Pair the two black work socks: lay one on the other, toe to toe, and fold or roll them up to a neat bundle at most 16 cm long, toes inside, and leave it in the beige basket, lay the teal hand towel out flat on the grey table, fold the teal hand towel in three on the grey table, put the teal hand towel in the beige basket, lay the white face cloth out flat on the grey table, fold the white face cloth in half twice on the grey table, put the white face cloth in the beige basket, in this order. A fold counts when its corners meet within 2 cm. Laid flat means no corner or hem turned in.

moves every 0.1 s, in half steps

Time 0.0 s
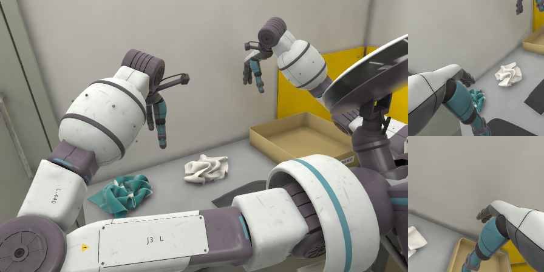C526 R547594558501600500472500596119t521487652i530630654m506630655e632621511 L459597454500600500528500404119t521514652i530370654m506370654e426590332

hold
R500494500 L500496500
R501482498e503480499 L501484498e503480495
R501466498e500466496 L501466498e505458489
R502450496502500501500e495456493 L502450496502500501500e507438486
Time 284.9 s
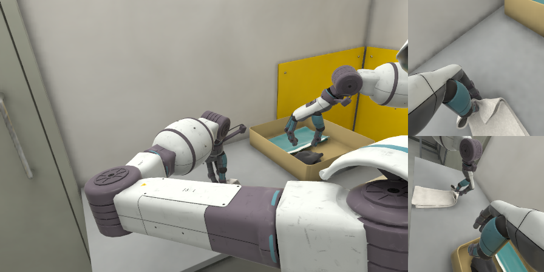C526 R583631492500600500406500535045t521525653i530591655m506591654e718591462 L505663477517592464538460417000t513457653i529440654m505434656e449594373

L482502547509500504500
L483500549511500505500
L483502548511500505500
L486500542509500504500e509496518
L489500526507500504500
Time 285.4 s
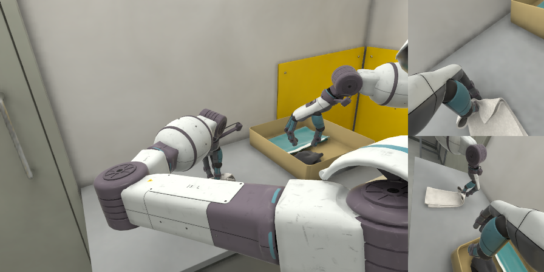C526 R583631492500600500406500535045t521525653i530591655m506591654e718591462 L501664489513595470539467414000t513457653i529440654m505434656e452595378

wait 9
Lt512464486
hold
Li499521490
hold
hold
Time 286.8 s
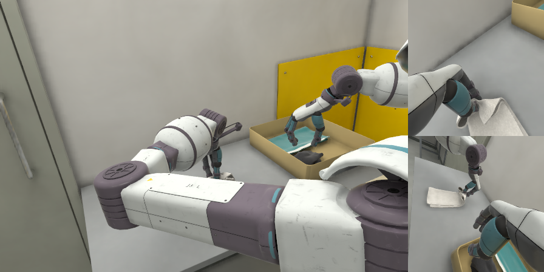C526 R583631492500600500406500535045t521525653i530591655m506591654e718591462 L500664490513595472540470413000t513457653i529440654m505434656e452595378

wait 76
L501498498498498499500
L504482493491500496500
L506462483484500492500
L511438474477500489500
L513424464469500487500
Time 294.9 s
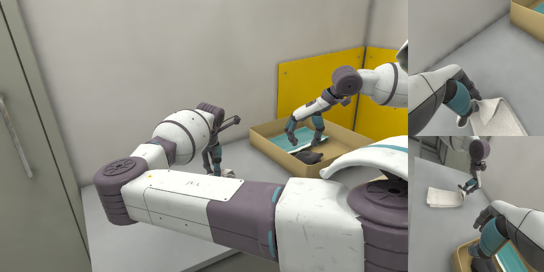C526 R583631492500600500406500535045t521525653i530591655m506591654e718591462 L501659487516592466539462416000t513457653i529440654m505434656e452592379

L516414459463500484500e508458524
L519416456462500482500e509458522
L522420451462502482500
L525424443461502483500
L530434434463500484500
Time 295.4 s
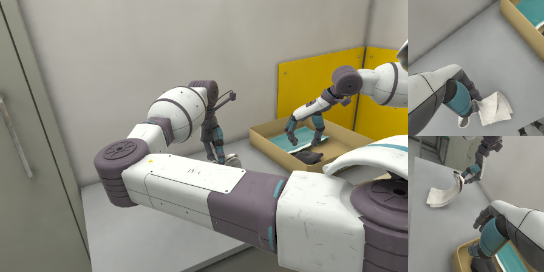C526 R583631492500600500406500535045t521525653i530591655m506591654e718590462 L506638475528576441531434431000t513458653i529441654m505434656e454583383

L532440431463500484500e499468502
L533444427466502483500e494440495
L534444425466502483500e495418493
L538450423468500484500t512462485i499520490e495426488
L538456423469498487500e494436484
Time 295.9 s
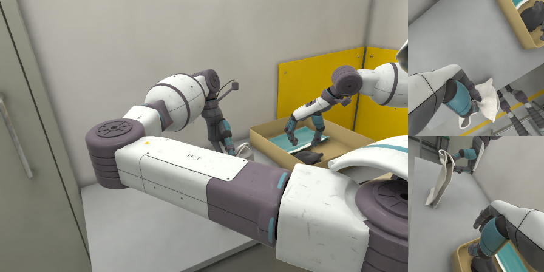C526 R583631492500600500406500535045t521525653i530591655m506591654e718590462 L515621454537549421520413455000t513458653i529441654m506435655e452570381

L537468420470498488500e488462474
L534476421475496488500e486484473
L534486421478494489500
L536490422482494491500
L535500419486494493500
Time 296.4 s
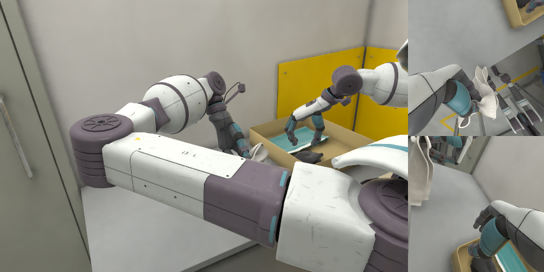C526 R583631492500600500406500535045t521525653i530591655m506591654e718590462 L525615434543529415513404474000t513459653i529442653m506435655e448566373

L536502422487494494500e480508459
L534506425487494494500e479508456
L532514429487494494500e482510460
L526530442490496493500
L518544458494496495500
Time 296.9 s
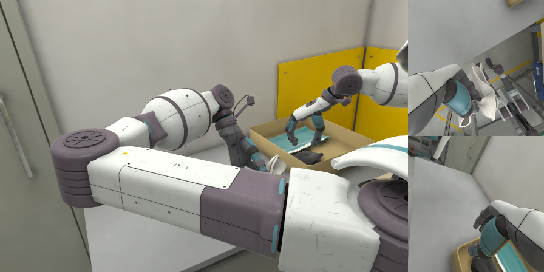C526 R583631492500600500406500535045t521525653i530591655m506591654e718590462 L533617415548519414510402483000t513459653i529442653m506435655e443568363

L510556476
L504558491
L501558498
L499558502
L497556505e505522512
